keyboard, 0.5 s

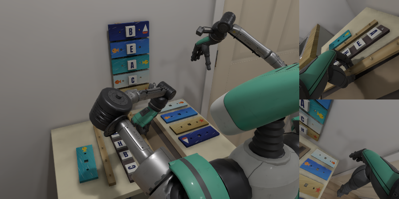R 228 383 960, 0 100 0, -41 0 91, 96, tips 15 -12 123, 21 106 124, 4 106 125, -13 107 122, -28 104 102. L -40 624 758, -1 100 -1, 92 1 40, 20, tips 15 -29 124, 25 -63 125, 7 -64 125, -10 -43 56, -22 -42 51. Base. Camera 1617, 0 51 86, 100 0 0

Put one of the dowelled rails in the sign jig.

L> d4 f4 w2 q1 x15
